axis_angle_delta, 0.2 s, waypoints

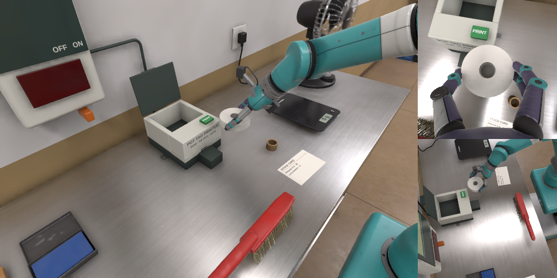R 542 6 132, 60 14 -79, 24 -97 0, 78, tips 0 -46 123, 10 46 123, -10 45 124. Camera 216 439 492, 55 -55 -63, -72 -69 -3

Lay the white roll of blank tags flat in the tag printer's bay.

position: 3.8 1.5 2.1; rotation: 0.00 0.01 -1.00 3.7; gripper: 6.3; thumb: 0.0 1.1 0.0; index: 0.0 -0.9 0.0; middle: 0.0 -0.8 0.0
